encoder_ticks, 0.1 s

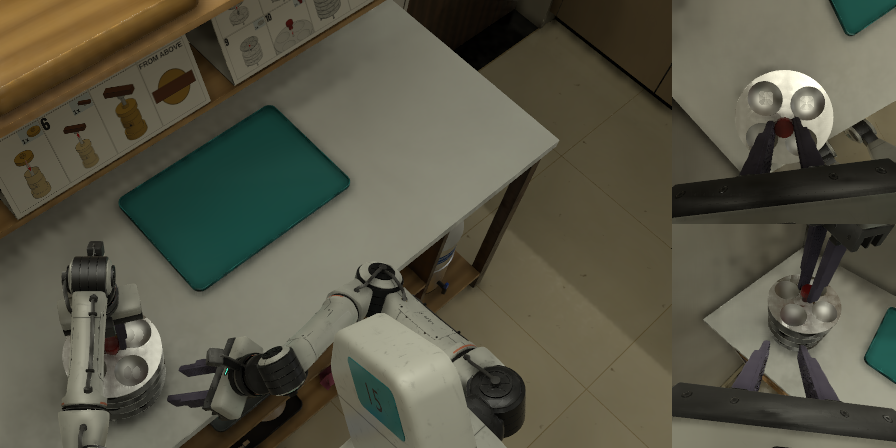R joints 71 10 -67 119 -138 97 60, 447 85 945, 56 35 -75, 53 -85 0, 46. L joints 95 15 -80 54 87 -101 -166, 594 131 937, 1 0 -100, -43 -90 0, 30. Torso joints 282. Base. Camera -70 395 2466, 33 -41 -85, -68 -73 10
2852,2160,1282,3396,478,3154,2726,46,3127,2221,1135,2667,3042,895,155,30,282,0,0,2048

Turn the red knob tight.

2853,2160,1282,3396,478,3154,2726,46,3123,2222,1134,2671,3041,898,157,40,282,0,0,2048
